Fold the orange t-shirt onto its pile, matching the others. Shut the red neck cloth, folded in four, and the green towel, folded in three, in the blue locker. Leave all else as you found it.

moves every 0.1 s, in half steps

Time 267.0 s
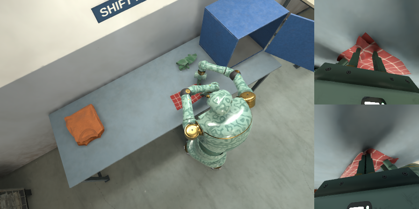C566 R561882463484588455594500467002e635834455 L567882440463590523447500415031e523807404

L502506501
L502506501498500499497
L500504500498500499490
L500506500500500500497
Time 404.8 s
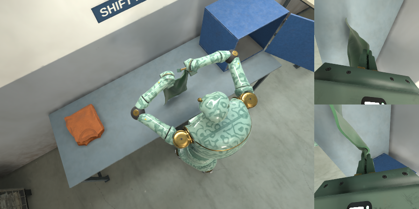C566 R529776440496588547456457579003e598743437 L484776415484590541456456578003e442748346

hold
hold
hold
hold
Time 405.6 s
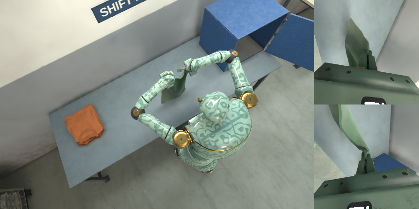C566 R529776440496588547456457579003e598743437 L484776415484590541456456578003e442748346

hold
hold
hold
hold
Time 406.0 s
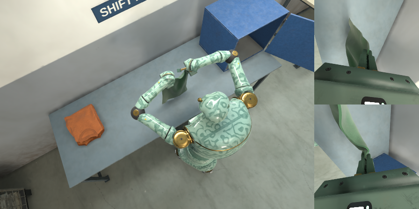C566 R529776440496588547456457579003e598743437 L484776415484590541456456578003e442748346

hold
hold
hold
hold
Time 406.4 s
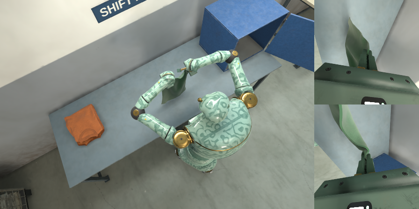C566 R529776440496588547456457579003e598743437 L484776415484590541456456578003e442748346

hold
hold
hold
hold
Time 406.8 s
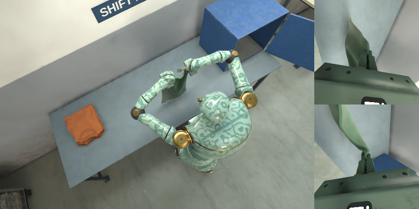C566 R529776440496588547456457579003e598743437 L484776415484590541456456578003e442748346

hold
hold
hold
hold
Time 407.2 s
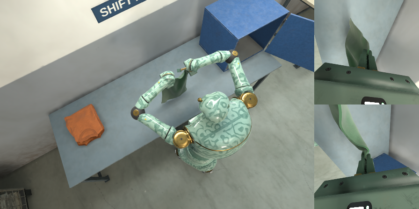C566 R529776440496588547456457579003e598743437 L484776415484590541456456578003e442748346

hold
hold
hold
hold
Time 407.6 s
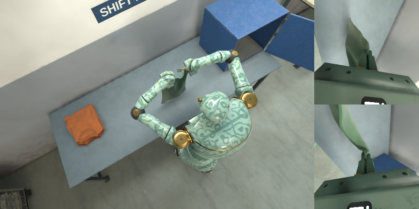C566 R529776440496588547456457579003e598743437 L484776415484590541456456578003e442748346

hold
hold
hold
hold
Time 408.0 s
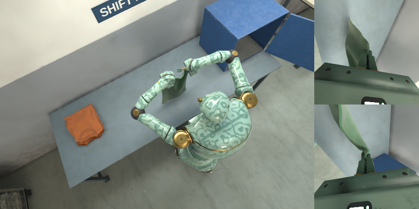C566 R529776440496588547456457579003e598743437 L484776415484590541456456578003e442748346

hold
hold
hold
hold
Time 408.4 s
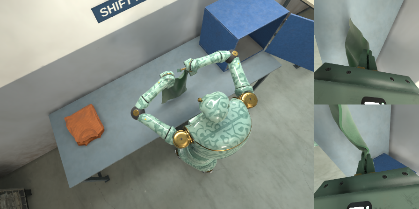C566 R529776440496588547456457579003e598743437 L484776415484590541456456578003e442748346

hold
hold
hold
hold
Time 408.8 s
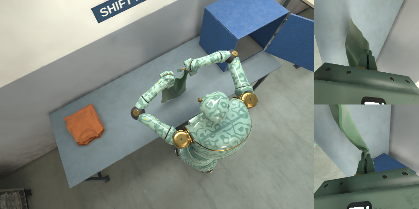C566 R529776440496588547456457579003e598743437 L484776415484590541456456578003e442748346

hold
hold
hold
hold
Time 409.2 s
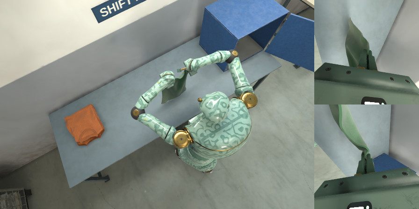C566 R529776440496588547456457579003e598743437 L484776415484590541456456578003e442748346

hold
hold
hold
hold
hold
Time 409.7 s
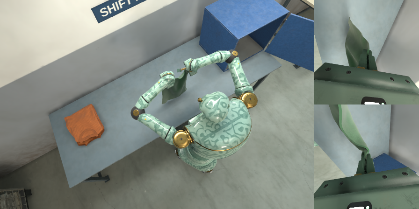C566 R529776440496588547456457579003e598743437 L484776415484590541456456578003e442748346

hold
hold
hold
hold
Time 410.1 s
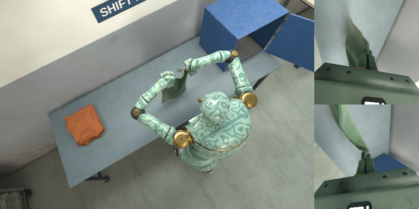C566 R529776440496588547456457579003e598743437 L484776415484590541456456578003e442748346

hold
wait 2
R505494489 L505496489
R513492475 L513492477
R525490459 L521488459499502502500
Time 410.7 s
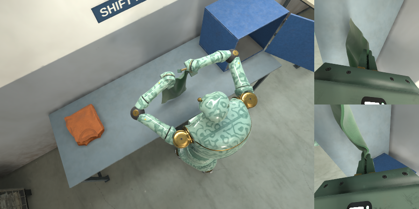C566 R530775438496588547456457579003e599742437 L485776413484590541456456578003e442747345

R533488447501502498500 L530488443
R540490437 L534490434
R542494431 L535494428e499470482
R547502425 L539502419e496470479
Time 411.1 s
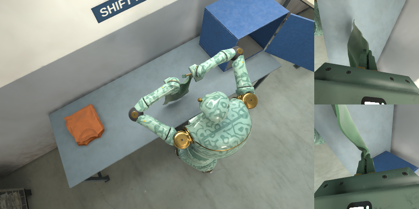C566 R537774427496588547457456579003e603733435 L491774402483589542457455578003e441740340

R549510421 L542510416e503468484
R540516437 L532516433497500501500e502476490
R524524462 L518524460e502498501
R501540503 L497542501
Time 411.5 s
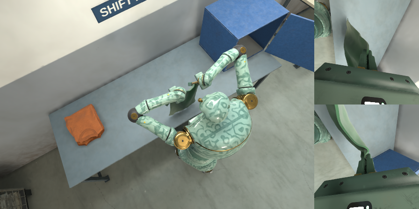C566 R546777413496588547457456579003e604728433 L499777386483590541457456579003e441736338

R479556537 L481558537
R472562551 L472562553
R472558553 L472558553
R472556551 L471556549
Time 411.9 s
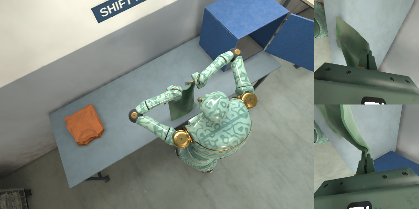C566 R541789422498589546457457579003e602741438 L494790396483590540457457579003e439749341

R471554550 L471554550
R471552550e497580507 L470554552
R472552553e494584504 L472554553
R472554553e496582500 L472554553
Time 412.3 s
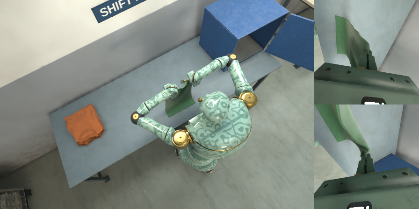C566 R536800431498589546456457579003e601758439 L488800405483590540457457579003e439762342

R472554553503498503500e500576496 L472554553
R470552552505498504500e495570491 L471552550504500502500
R471554550505500502500e494572489 L473556549505500502500
R472554551507500503500 L473556549505500502500
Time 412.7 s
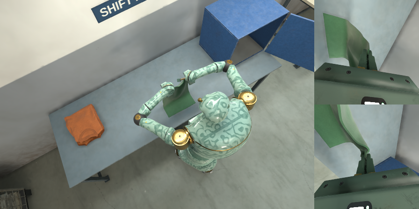C566 R529813444497588548457456579003e600773438 L482814418483590541457456579003e441773343

R472554551 L471554550505500502500
R472556551505498504500 L472556551505500502500
R471554550506498505500 L472554551507500503500
R471556550506498505500 L473556549507500503500
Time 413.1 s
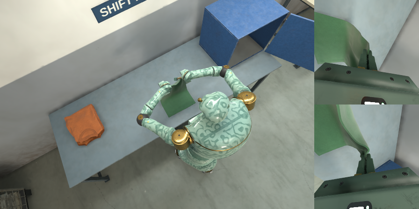C566 R523826455496586550457453577003e597785434 L476826428481588543457453577003e445782345

R471554549506498505500 L471554549507500503500
R474550548506500505500 L475552546507502503500
R477546542506500505500 L477546542507502503500
R483532532 L483534532505500502500
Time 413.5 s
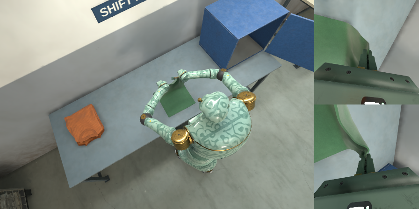C566 R518836464494585553458450576003e593790431 L471837437480586546459450576003e449788347

R488520521505498502500 L488522521504500502500
R495510511 L495510511
hold
hold
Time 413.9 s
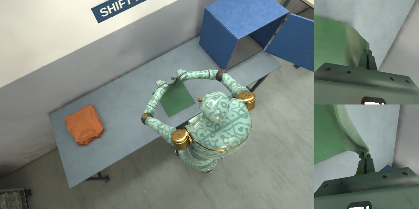C566 R516840467493583555458448574003e592791431 L469841441479585548459448575003e451789348

hold
R500498500
hold
R498498499
hold
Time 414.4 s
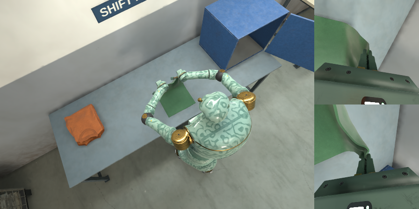C566 R516840468493583555458448574003e592791431 L469841441479585548459448575003e451789348

hold
hold
R501506498502500501500 L497506497503498503500
R502516496504502500500 L494516495505498504500
R505528494508504501500 L488528492506496507500
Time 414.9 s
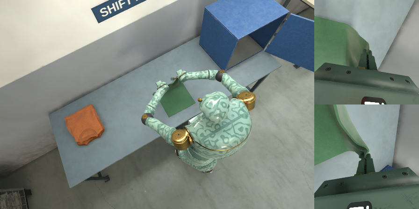C566 R516841467493583556459447574003e592791430 L468842441478585549459447574003e451790348

R507536490511504500500 L488538488507496510500
R511544485511502500500 L492542483507496510500
R514544480510502502500 L497544481507498508500
R515546476509502504500 L503544475508500506500
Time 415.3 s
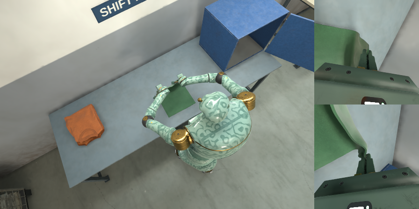C566 R517850465494579561461442571003e593797428 L466850438472581552460441571003e451795344

R516544474508500506500 L509544471508500506500
R515544472506500505500 L510544467506500505500
R517544472505500502500 L512544468507500503500
R514542473505500502500 L511544470505500502500
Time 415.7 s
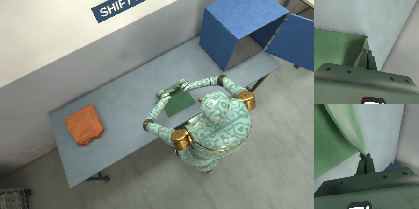C566 R521859460492575566463436568003e596802425 L468860432469577556463436567003e451801338

R514544473 L511544470
R514542473502500501500 L512542473501500503500
R513538477502500501500 L511538476
R510528483 L508528482502500501500
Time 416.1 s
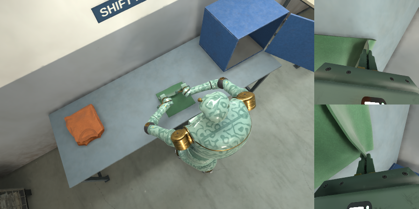C566 R524870454491573567464434566003e598807422 L471870426468576557464434566003e453806335

R508518488 L506518487
R503510493 L503510493
hold
hold
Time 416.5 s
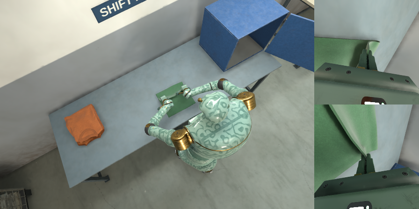C566 R525872452491573567464434566003e598808421 L471873424468575558463434566003e454808333

hold
hold
R507506494502500501500 L502506496
R511512490 L503512493
R513518486 L506518487
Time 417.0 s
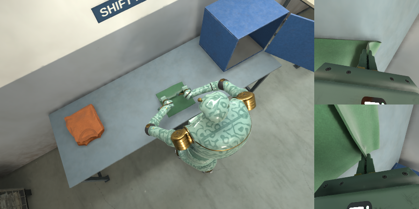C566 R526874451490573568464434566003e599809421 L472874424468575558464434566003e454808333

R512520488 L504520486
R511522490 L504522486
R509518491 L503518488
R505510494 L503510493
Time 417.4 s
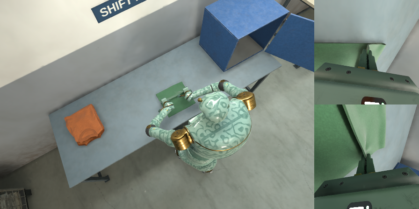C566 R528878449490573568464434566003e600811419 L473879421468575558463434566003e455810331

L502504496
hold
hold
R500500500501500498510 L500498500500500500510
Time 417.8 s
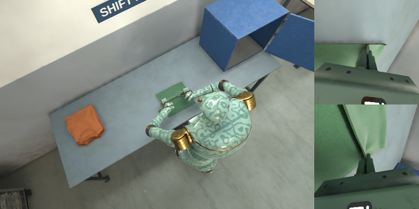C566 R528879449490573568464434566003e600811419 L473879421468575558463434566008e455810331

R500500500501500498507 L501498498500500500507
R501500498 Le497496503
R502498496500500500508 L502498496502500501505
R504498495 L502496495
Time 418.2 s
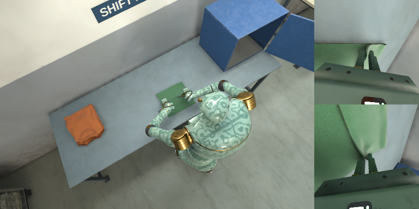C566 R528879448491573568463434566018e600811419 L473879420468575558464434565013e455810331

R504496495500500500512 L503496493500500500510
R504496491 L504496491
R507496485 L508496488
R512496479 L511496481
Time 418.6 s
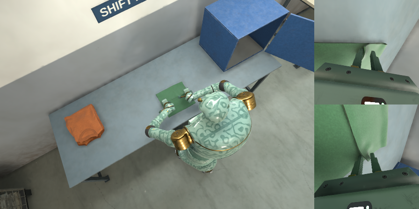C566 R529878446491573568463434566023e602812419 L474878418468575558464434566023e454810330

R514494473500500500504 L513494475500500500504
R513494477 L513494475
R510492483498500499506 L511492481498500499506
R506484487489498500500 L510486487491500496500
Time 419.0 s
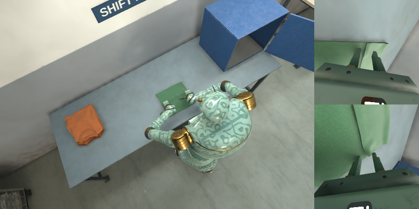C566 R532876441491574567463435567033e604813418 L477877413469576557463435566033e453811327

R500476489483494499505 L510476492485500493505
R500468496481494498500 L510466493484500491500
R498462495481494498500 L507462494484500491500
R500468496485496500500 L503468497487500494500
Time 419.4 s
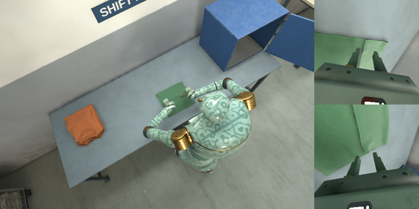C566 R532869440489582556459445573038e608809422 L478870412474584548460445573038e451808328

R499476497489496500500 L503476497493500497500
R500488500 L503486499496500498500
R500494500500500500503 L500496500498500499503
L500500500
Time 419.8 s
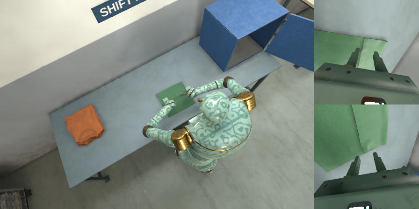C566 R532867440488584553458448574039e609807424 L478868412474585546459447575041e450806329

R501500498500500500500
hold
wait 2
R500498500499504502500
R499498502498510505500 L500500500498500499500
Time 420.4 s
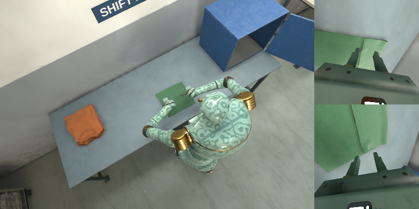C566 R532867440488584553461447575041e609807424 L479868412474585546459448575041e450806329

R497496501494516508500 L502500501
R496496498492522512500 L501498503497500497500
R496494498492526514500 L501500503497500497500
R497496501491528516503 L501500503497500497500e498490510
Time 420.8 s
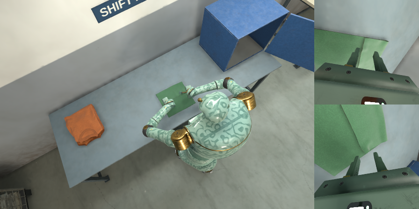C566 R531867440489586550476449582041e608808423 L479868412476586544458450576041e450806330

R497494501491528516500 L504500502495500498500e498490510
R497496501491528516500 L501500503495500498500
R497496501492528514500 L501500503495500496500
R496496500492528514500 L501498503497500497503
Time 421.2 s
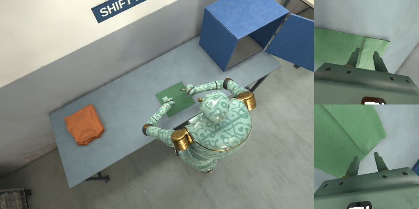C566 R531866440490588546502454589044e608809422 L479868413478589541457454577042e450804332

R496496500491530516500 L502500501496502498500
R496496500491530516503 L504500502496502498500
R496496500491528516500 L504500502495500496500
R496498498491528516500 L501500503495500496500
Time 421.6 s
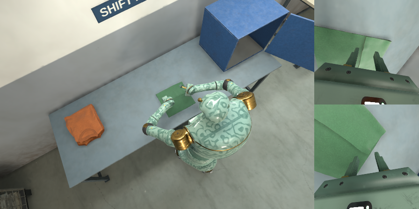C566 R530865440489590542527462589047e608811420 L479868413480590538456457579044e450804333

R496498498491528516500 L502500501
R496498500491528516500 L502500501496500498500
R497498501491528516500 L502500501495500498500
R497498501491528516500 L501500503495500496500
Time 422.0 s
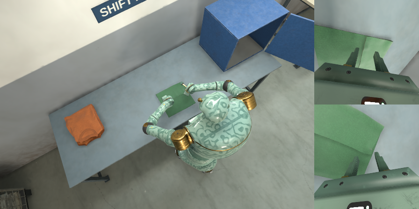C566 R529865440487592538549473583047e609812419 L480869414482592535456460580044e451803334

R498498499492528514500 L501500503497500497500
R496498498492530512503 L501500503497500497503
R496500500491530509500 L502500501495502498500
R497500501491530509500 L504502502495502498503
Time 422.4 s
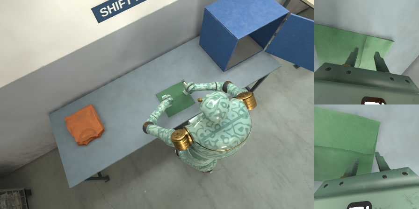C566 R528865440487593535568483571050e608814417 L480869414485593533455464582048e451803335

R498500499491530509500 L503502503497500497500
R498500499491532509500 L502502501497500497500
R496502498491532509500 L502502501496500498500
R496502498491530509500 L501502503495500498500
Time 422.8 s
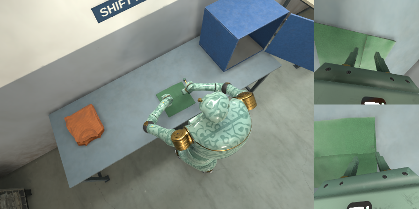C566 R527866440488594532584492554050e606816416 L480870415486594530455467583048e451803337

R496502498491530509500 L501502503495500496500
R497502501492532507503 L502500501497500497500
R498502499492532507500e490512484 L502500501497500497500
R498502499491530509500 L501502503496500498503
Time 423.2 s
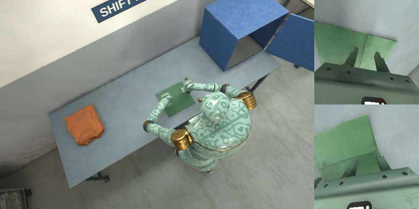C566 R527866440489595528594501533053e604817413 L480870415489596527454471584050e452802338

R498502499491530509500 L503502503495502498500
R497502501491532509500 L504502502
R496502500491532509500 L502502501497500497500
R496502498491530509500 L502504501495500496500
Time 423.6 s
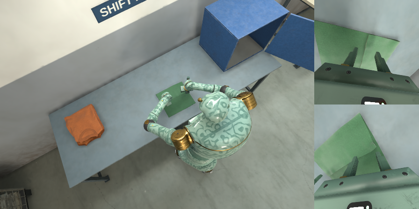C566 R526867440489596525599509510053e603819411 L481871416491597524454475585051e453802339

R498502499491530509500 L501502503
R499504502492532507500 L501502503496500498500
R500504500490532507500 L502504501495500496500
R498504499491530505500 L502504501495500496503
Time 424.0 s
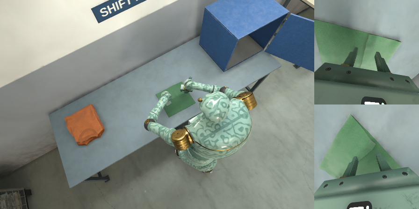C566 R526868440489597521598514486053e602820409 L481872416494598521454478586051e454802341

R498504499491530505500 L504504502495500498500
R500504500490532502503 L501504503495500498500
R500506500490532502500 L501502503495502496500
R497508501490532502500 L502502501497502497500
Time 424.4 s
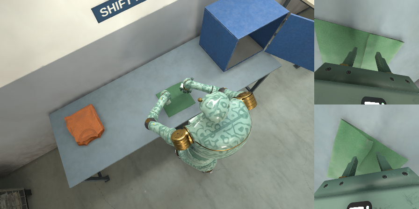C566 R525869440491598517591515462056e599821408 L481873417496598518454483587054e455802342

R497508501490532502500 L504504502497500497500
R500506500492530503500 L504506502495500498500
R502504501495518502500 L502502501496500498500
hold
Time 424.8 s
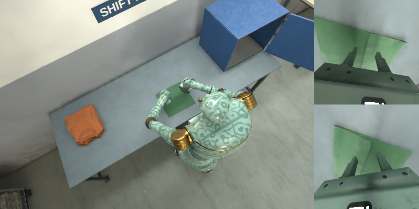C566 R525871440492599513583513446056e597821406 L482873417498599515453486587054e456802344

hold
hold
R500502500500508500500 L500500500
R500504500497516501500 L501502503498500499500
R498508499493522501500 L501504503497500497500
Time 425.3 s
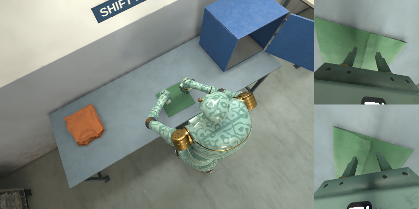C566 R525871440493599512580513442056e596821406 L482874418498599514453486587054e456802344

R498512499490530502500 L501504503495500496500
R498512499489534504500 L502506501495502498500
R498512499491534505500 L504506502495502498500
R498512499492534503500 L501506503495500496500
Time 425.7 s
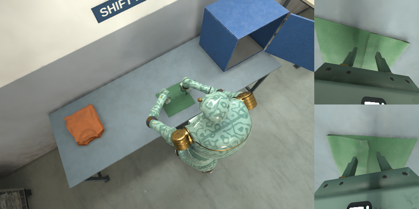C566 R525874440493599507566510426056e594822404 L482875418500599511454490588054e458802346

R499512502490534502500 L501504503495500496500
R499508502492526503500 L501504503
R498504499495518502500 L502502501498500499500
R501502498497510501500
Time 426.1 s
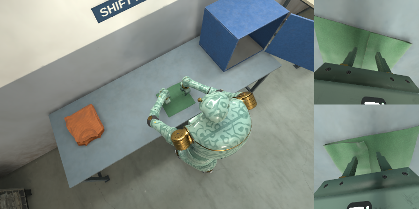C566 R524876441492600503547506412056e592822404 L482876419503600508454494588054e459802347

R500500500
L500500500
hold
R501500498
R502508496 L501508498
